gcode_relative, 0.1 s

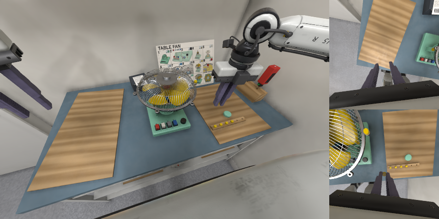R 391 -323 205, 0 0 -100, -22 -98 0, 13. L 420 260 314, 0 0 -100, 35 -94 0, 39. Base. Head -15 50. Camera 144 -21 534, 62 -17 -76, -27 -96 0

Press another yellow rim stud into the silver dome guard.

T1 G91 G1 X1.9 Y23.8 Z14.7 A0.0 B-0.2 C9.2 S0.4
